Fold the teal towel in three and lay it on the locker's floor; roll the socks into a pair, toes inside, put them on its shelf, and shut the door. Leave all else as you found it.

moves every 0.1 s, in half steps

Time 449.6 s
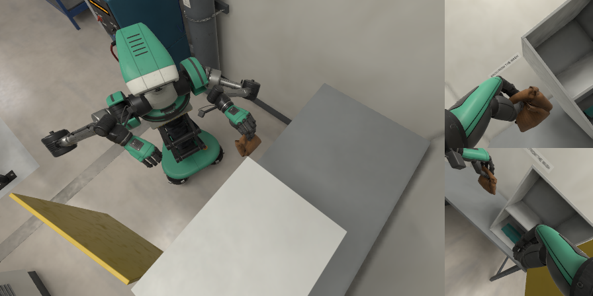C567 R420699324516598492586482452000t515543623i521553625m504551624r487551622l472553609e316695340 L510700345546571446454571553003t516454621i518435626m504437627r487447621l472445610e521737434

B513436466
B512442469
L504500504 B511450474
B509459479
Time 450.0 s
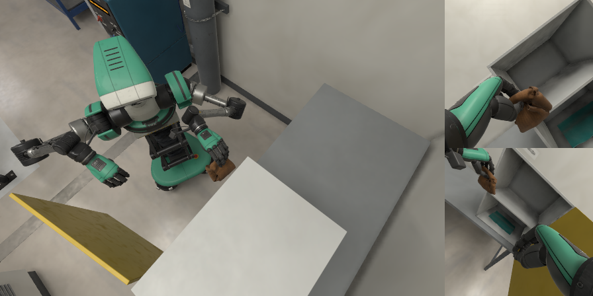C567 R394699307515598491582482445000t515543623i521553625m504551624r487551622l472553609e290695332 L486700321542571443458571557003t516454621i518435626m504437627r487447621l472445610e502737407

B506469484
B504480489
hold
hold
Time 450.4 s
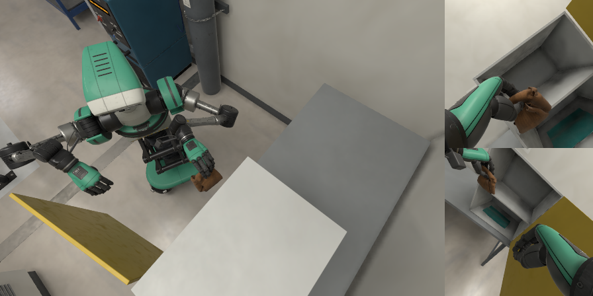C567 R380699299515598490579482442000t515543623i521553625m504551624r487551622l472553609e279695329 L472700310540571441461571559003t516454621i518435626m504437627r487447621l472445610e494737397

hold
Ri500498499
hold
hold
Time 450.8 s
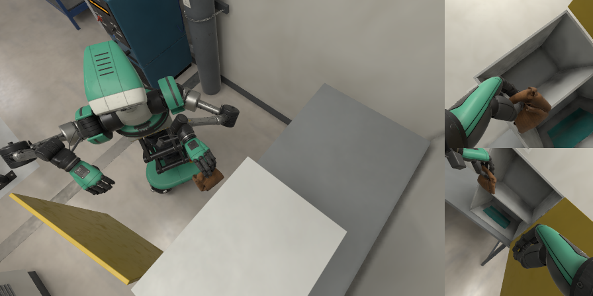C567 R381699300515598490580482442000t515543623i522553625m504551624r487551622l472553609e279695329 L473700310539571441460571559003t516454621i518435626m504437627r487447621l472445610e494737397

hold
hold
hold
hold
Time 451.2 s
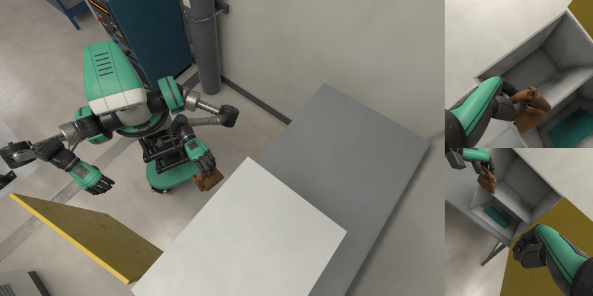C567 R381699300515598490580482442000t515543623i522553625m504551624r487551622l472553609e279695329 L473700310539571441460571559003t516454621i518435626m504437627r487447621l472445610e494737397

R496500500 L500498498
R484502501500498500500 L507500487
R466504505500496500500 L518500472498500498500
R437508509500492500500 L532502449496500496500
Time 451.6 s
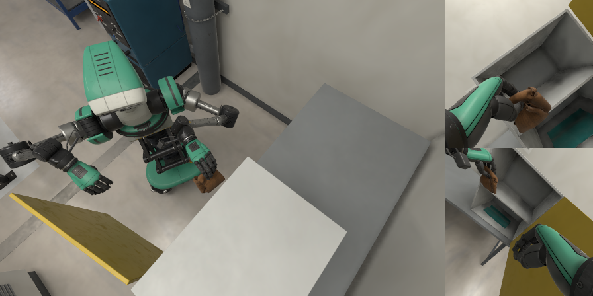C567 R378699300515598490580482443000t515543623i522553625m504551624r487551622l472553609e277697330 L475700308539570441461571558003t516454621i518435626m504437627r487447621l472445610e494738397

R413512511500490500500 L547502430494500496500
R395514512500488500500 L553504415494500496500
R391514513500488500500 L557504409494502495500e490504477
R387514513500486502500 L561504407492502495500e488500473
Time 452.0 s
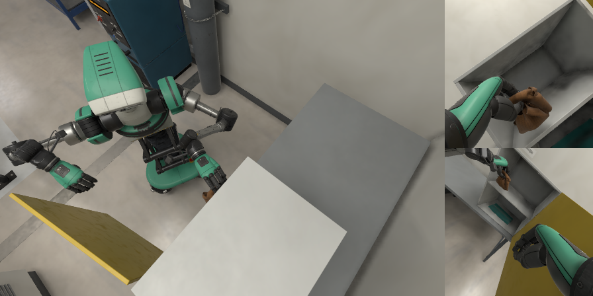C567 R361702303516598491584482449000t515543623i522553625m504551624r487551622l472553609e266711338 L483701294541568439462573556002t516454621i518435626m504437627r487447621l472445610e492739392

R387514513500486502500 L563502409492500495500e483500469
R387514515500486502500 L559504409492500495500e479498462
R387514513500488502500 L557506411491500493500e479496460
R387516511502486502500 L557510413492500495500e477496460
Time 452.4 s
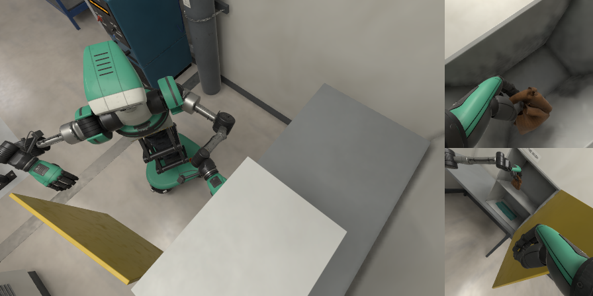C567 R336705306516598492589482457000t515543623i522553625m504551624r487551622l472553609e258724349 L497702272543563436465577553002t516454621i518435626m504437627r487447621l472445610e488738385

R390512505502486500500 L556512417492500495500e475494460
R395510488500484500500 L552516422492500495500
R399506468498482498500e493506519 L550520426492500495500
R409504445498480496500 L545522434492500497500
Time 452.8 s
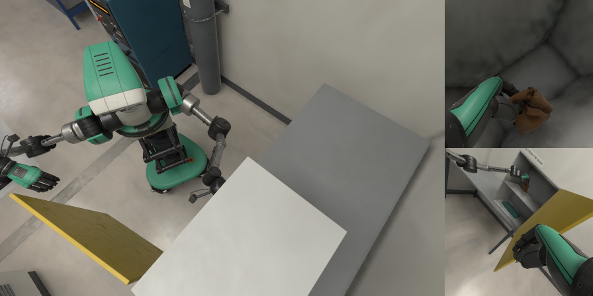C567 R315708304518598494593480468000t515543623i522553625m504551624r487551622l472553609e256731355 L508705256545559433467581549002t516453621i518435626m504437627r487447621l472445610e482736376

R418502428497480492500 L536526445494500496500
R435502419497480484500 L520530468
R451502414496482476500 L503530492
R467500414493484468500 L491532513
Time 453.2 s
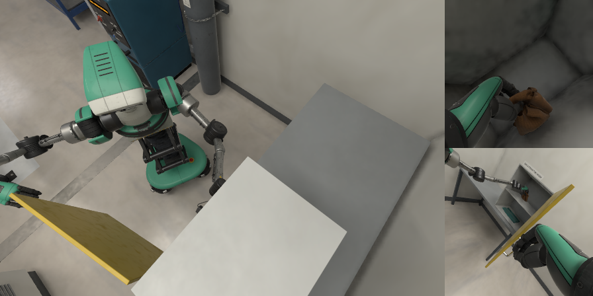C567 R301708288530595495593470481000t515543623i522553625m504551624r487551622l472553609e257727351 L513711249546557432469582548002t516453621i518435626m504437627r487447621l472445610e479736372

R481498417493486466500 L486532525502500502500
R506494425493488464500 L482528532506500505500
R533488435495488464500 L480524532509500507500
R556484447497488462500 L480524532513500509500
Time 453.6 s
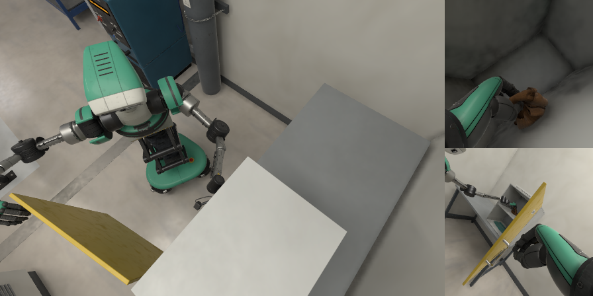C567 R301707275551586496586449491000t515543623i522553625m504551624r487551622l472553609e261721344 L510716253545560433467580550002t516453621i518435626m504437627r487447621l472445610e482742377

R567482457497490464500 L480524530515500509500
R554486470498494472500 L486516523513500507500
R535490481499496482500 L489510515508500505500
R523492488499498488500 L493506511506500505500e506492505
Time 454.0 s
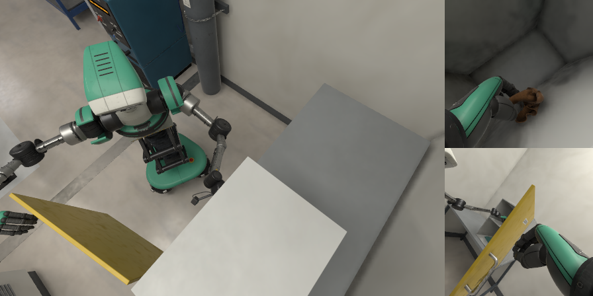C567 R314703266569572499572431497000t515543623i522553625m504551624r487551622l472553609e263719339 L506721259541568439463574556002t516454621i518435626m504437627r487447621l472445610e483743380

R521492490499498488500e503502490 L493506509506502505500
R523492490499498488500e507504487 L495504508506500504500
R523494488499496490500i499497500e509512485 L495508508506500504500
R523494486499496488500e513516483 L495504508506500504500
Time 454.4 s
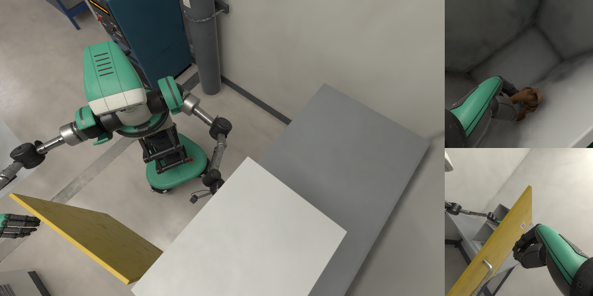C567 R318702264574567500567426499000t515543623i522553625m504551624r487551622l472553609e265720337 L505722261539571441461571559002t516454621i518435626m504437627r487447621l472445610e485742381

R525496486499498488500e516524479 L495510510508500505500
R519496490499498490500i500497499e513518485 L497504508
Re505510494 L498506504
R502496500
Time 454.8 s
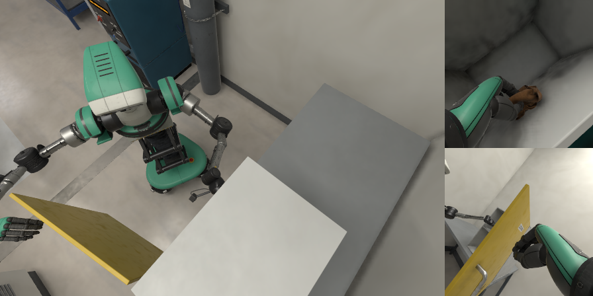C567 R322701262579562501562421501000t515543623i521553626m504551624r487551622l472553609e267723334 L504723262537574444459567562003t516454621i518435626m504437627r487447621l472445610e485742381

hold
hold
L502500498
L502498496t504473485i501527490m501516493r500499500l500499500
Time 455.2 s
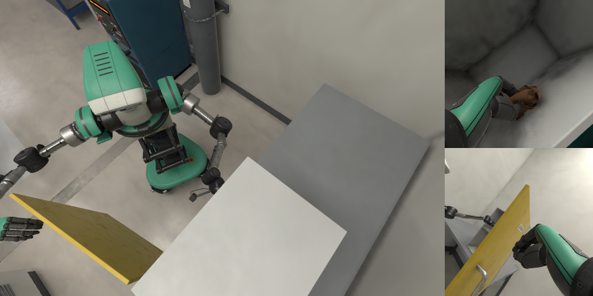C567 R322701262579562501562421501000t515543623i521553626m504551624r487551622l472553609e267723334 L504723263538574444459567562003t516454621i518435626m504437627r487447621l472445610e485742381

L504496496t501493496i502514495m500507496r500493501l500494500
L504494496t500508502i503508498m500504497r500493500
L504492498t500518503i505499499m500497498r500489500l501492500
L500490500500500502500t498513503i502502499m500500499r500496500l500496500
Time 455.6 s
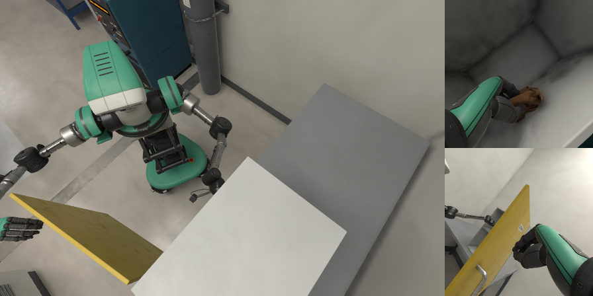C567 R322701262579562501562421501000t515543623i521553626m504551624r487551622l472553609e267723334 L504722262537574444459567562011t516464623i520438625m504438625r487439622l473438610e485741381

L495490506t499515502i502495500m500494500r500493500l500492500
L489490515t499507500i501497500m500497500r500498500l500496500
L484490525t500506499i500492500m500493500r500493500l500492500
L479488534t500498499i499498500m500499500r500498500l500498500
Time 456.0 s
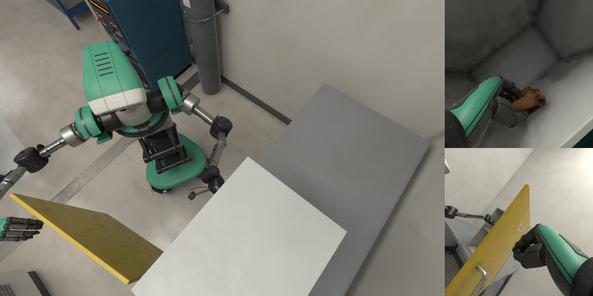C567 R322701262579562501562421501000t515543623i521553626m504551624r487551622l472553609e267723334 L503721264537574444459567562028t515476625i522434625m504433625r487434622l473432610e485741382

L473484540502500502500t500503500i499494500m500495500r501493500l500493500
L472478546t500502500i500497500m500497500r501496500l500496500
L468466551504502504500t500505500i500495500m500495500r500494500l500494499
L466454555508504505500r500497500
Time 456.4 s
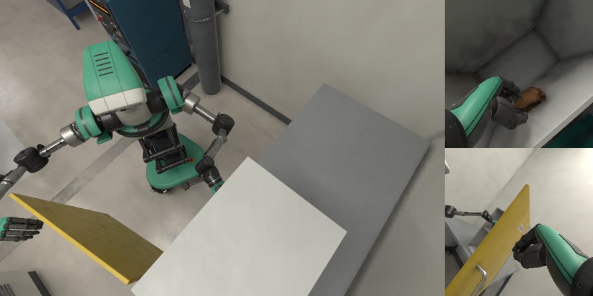C567 R322701262579562501562421501000t515543623i521553626m504551624r487551622l472553609e267723334 L497716274536575445458566563037t515479624i521427625m504427625r488426622l473424609e488741386

L464442555510506505500m500498500l500498500e515468511
L466440555510506505500i500499500
L475450542508506505500
L484464527506504505500
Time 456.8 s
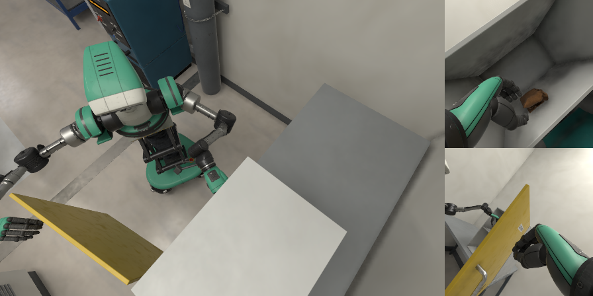C567 R322701262579562501562421501000t515543623i521553626m504551624r487551622l472553609e267723334 L490706283531579448459561568041t515481624i521425625m504425625r488425622l472422609e490735388

L493484513
L496494504
hold
hold
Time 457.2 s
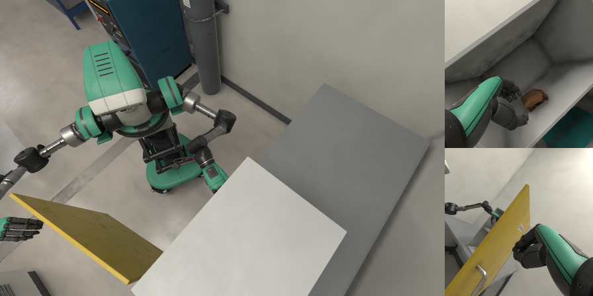C567 R322701262579562501562421501000t515543623i521553626m504551624r487551622l472553609e267723334 L489703286529581450458558570041t515481624i521425625m504425625r488425622l473422609e490734387

R511498511500500498500 L495500516502500500500t500502500i500498500m500498500r500498500l500498500
R522498520 L492502529
R518498519e495516510 L494500527
R509498509e504524498
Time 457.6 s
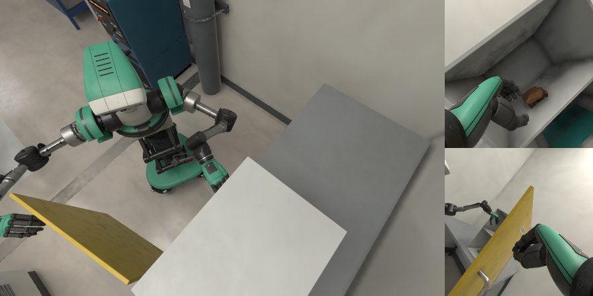C567 R325700265579561501561421501000t515543623i521553626m504551624r487551622l472553609e266725336 L488703290530581450459558570044t515483624i521423625m504423625r488423622l472421609e491735389

Re507526493
Re509524491
Re513528487
Re518534480
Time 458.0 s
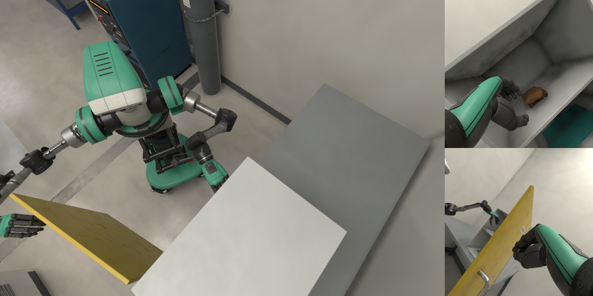C567 R325701265579561501561421500000t515543623i521553626m504551624r487551622l472553609e268730333 L488704290529582450459558570045t515483624i521423625m504423625r488423622l472421609e491735390

Re522536478
Re526538476
Re530538476
Re536538473
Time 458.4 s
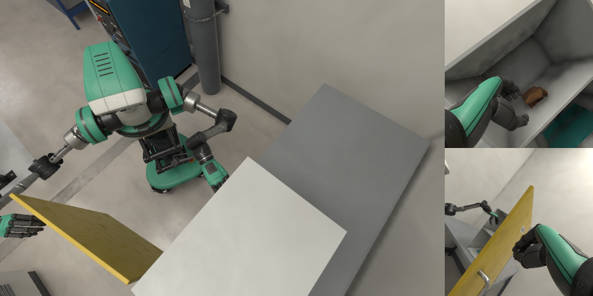C567 R325701265579561500561421500000t515543623i521553626m504551624r487551622l472553609e273738329 L488704290529582450459558570045t515483624i521423625m504423625r488423622l472421609e491735389

Re542536471
R509500507e538536477 L497502510t500501500i500499500m500499500r500499500l500499500
R533500531500500496500e522546496 L489504543502498502500
R559498557500500494500i500498499e506556520 L482506578504498504500
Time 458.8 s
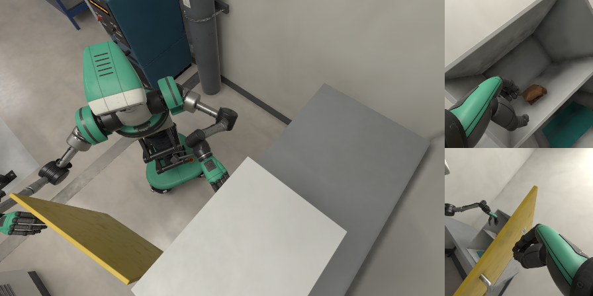C567 R328701267580560500560420500000t515543623i521553626m504551624r487551622l472553609e279746325 L487704293529582451458557570046t514483624i521423625m504423625r488422622l472420609e492735391

R574498576500500494500e498558530 L486504601506496504500
R579496582500502494500 L499504610506496504500
R583498582502504496500t500502499 L519504611508496503500
R583498580502506498500 L533504608508496505500
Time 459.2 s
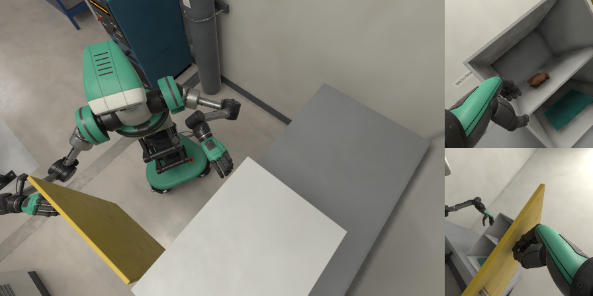C567 R345700284582557498557418498000t515543623i522553626m504551624r487551622l472553609e280757331 L487706317529585455455553571046t514484624i521422625m504422625r488422622l472420609e497736406

R584500577500506500500 L543504607506496505500
R584500573500506500500 L545504605506496505500
R575498560500506500500 L541504589506494504500e500466624
R564498547500506498500e493500509 L536504573506494504500e492466605
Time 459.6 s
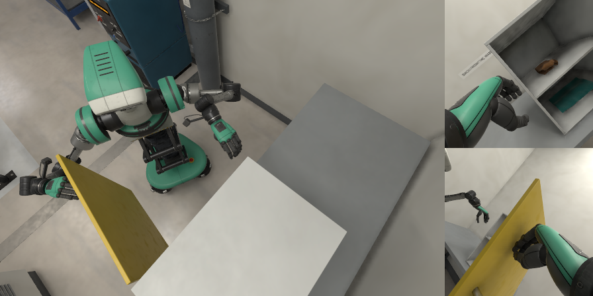C567 R362700297581558494558418496000t515543623i522553626m504551624r487551622l472553609e280762335 L496707336528587459451549572046t514484624i521422625m504422625r488422622l472420609e499732430

R561500537500506498500 L531504562506494504500e489496565
R575500536500506500500 L536504567508494505500e490540523
R593502537500506500500 L544508577508492505500e490570497
R605500534500508500500 L544508571506492505500
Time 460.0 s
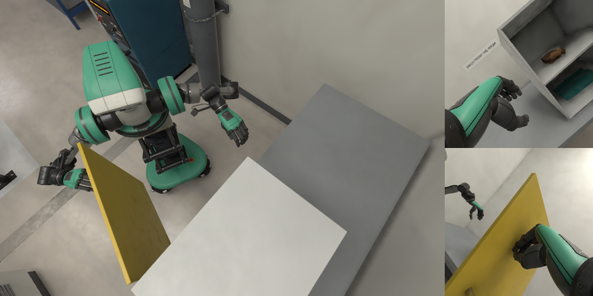C567 R378700305581558490557418493000t515543623i522552626m504551624r487551622l472553609e277757334 L503708350527589464446545571046t514484624i521422625m504422625r488422622l472420609e497738438

R611500529500510498500 L532508552506492504500
R610498517500512498500e510428453 L516502527
R609500509500512498500t500503500e549458436
R610500501500514498500i499498499e590490425
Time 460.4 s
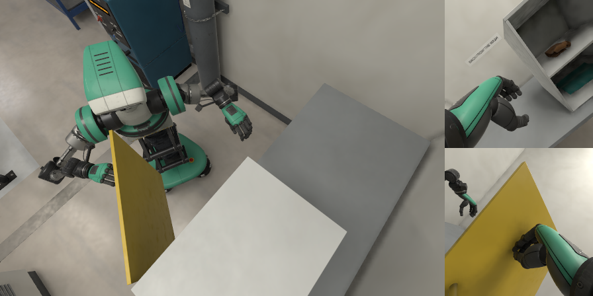C567 R398700308580558485557418489000t515543623i522552626m504551624r487551622l472553609e280745325 L506709356527590467444543571046t514484624i521422625m504422625r488422622l472420609e496743437

R614500497500516498500
R616498495500518500500 L502500500
R616498495500518500500t501502499
R616498497498520500500
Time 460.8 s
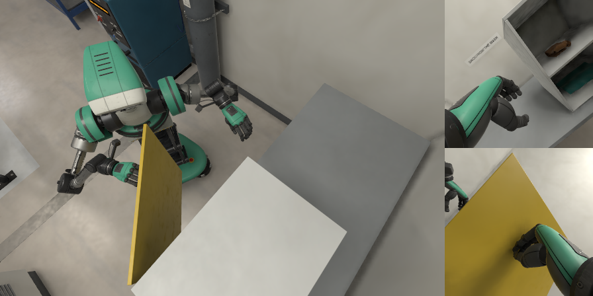C567 R423700307578558476555418482000t515543623i521553626m504551624r487551622l472553609e304747311 L507709355527591467443542571046t514484624i521422625m504422625r488422622l472420609e496743437

R616498497498520500500
R616498493498520498500
R613500487500520498500
R613500479500520500500
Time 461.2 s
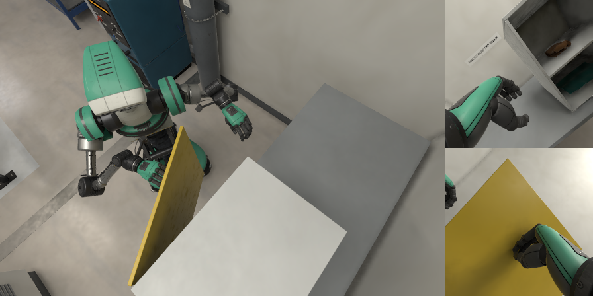C567 R446700305575557466552418476000t515543623i521553625m504551624r487551622l472553609e331747308 L507709355527591467443542571046t514484624i521422625m504422625r488422622l472420609e496743437

R610500471500520500500e599470508
R600500466498518500500e583466509
R585500465498516500500e571472514
R566502471500514500500e559482515
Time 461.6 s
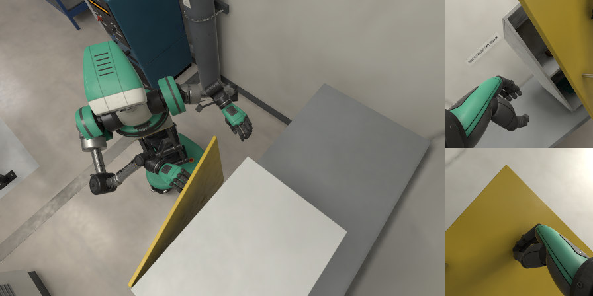C567 R465700298570557458549418471000t515543623i521553625m504551624r487551622l472553609e348741310 L507709355527591467443542571046t514484624i521422625m504422625r488422622l472420609e496743437

R546498476500510500500
R532500479500508500500
R527498482500506500500
R525500484500506500500
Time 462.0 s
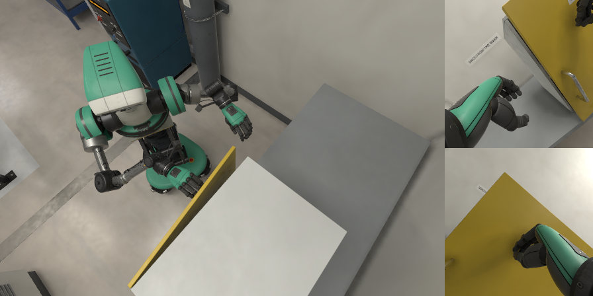C567 R472700295568558455548418468000t515543623i521553625m504551624r487551622l472553609e356738312 L507709355527591467444542571046t514484624i521422625m504422625r488422622l472420609e496743437

R521500486
R517500491500504498500
R509500493
R506500496
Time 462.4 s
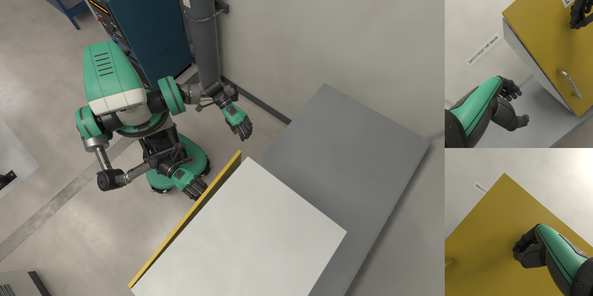C567 R475700292567557453547418467000t515543623i521553625m504551624r487551622l472553609e359738314 L507709355527591467443542571046t514484624i521422625m504422625r488422622l472420609e496743437

hold
R500498500
hold
R498498502
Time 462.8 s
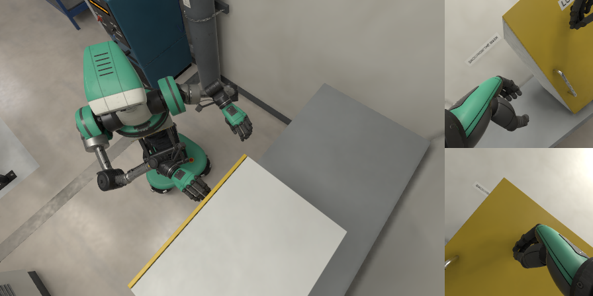C567 R476700292567557453546418467000t515543623i521553625m504551624r487551622l472553609e359738314 L507709355527591467444542571046t514484624i521422625m504422625r488422622l472420609e496743437

R492500503500500502500t500499500i501500500m500502501r500502500l500502500
R482502505502500504500t500497500i500502500m500503500r500503500l500503500
R469502509505500508500t500489501i500509501m500510501r500508500l499508500
R455504514507502511500t500494500i500503500m500504500r500504500l500504500
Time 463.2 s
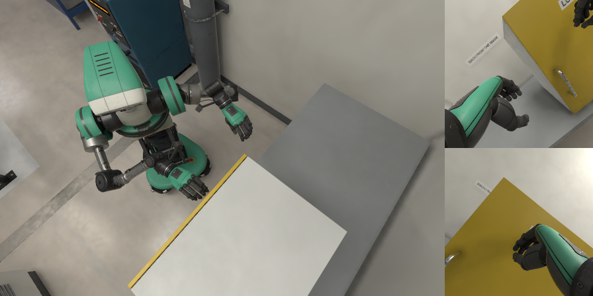C567 R471701293565561454549420465006t515537624i521558626m504557625r487556622l472559609e357738313 L507709355527591467444542571046t514484624i521422625m504422625r488422622l472420609e496743437

R445504514509502513500t500492501i500507500m500507501r500508500l500507500
R441506517509502513500t500497500i500502499m500502500r500503500l501503500
R439506517509502515500t500493501i500507500m500507500r500508500l500508500e461488483
R439506519509502515500t501498500i500501500m500502500r500502500l500502500e452470478
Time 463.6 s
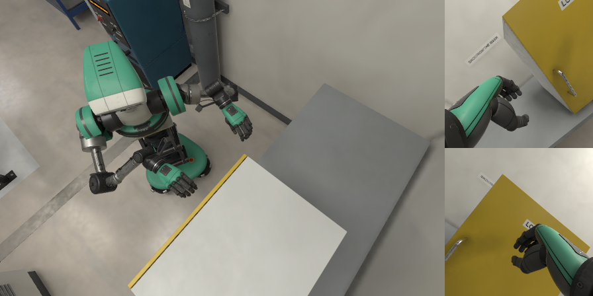C567 R459702297558569457556428459017t514530624i521563626m504563625r487563622l473565609e350737310 L507709355527591467444542571046t514484624i521422625m504422625r488422622l472420609e496743437

R441504517509502515500t501494500i500506500m500507500r500507500l500507500e452468480
R445506516509500513500t500490500i499510500m500510500r500510500l500510500e463482487
R459502511509500509500t500489500i500511500m500511500r500511500l500511500
R473504508507500507500
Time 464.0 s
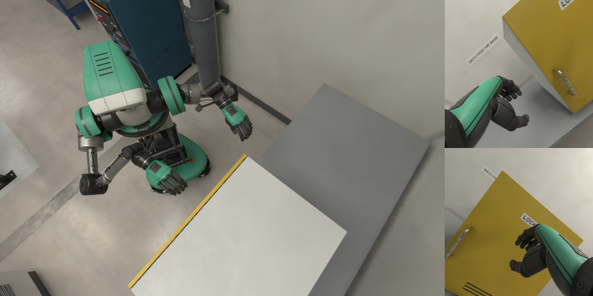C567 R449704300553575461560434456035t515522624i521572626m504572625r487573622l472575609e342733307 L506709355527591467444542571046t514484624i521422625m504422625r488422622l472420609e496743437

Ri500503500
R496500500
hold
hold
